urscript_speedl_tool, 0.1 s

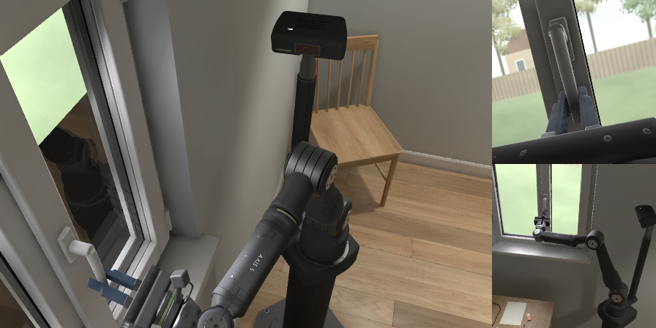R -265 719 433, -90 -35 27, 29 -2 96, 16. Camera 2113, 0 71 71, 100 0 0

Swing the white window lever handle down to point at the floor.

speedl(in_tool([-0.001, 0.005, -0.001, 0.00, -0.01, 0.03]), a=5)
rq_move(255)
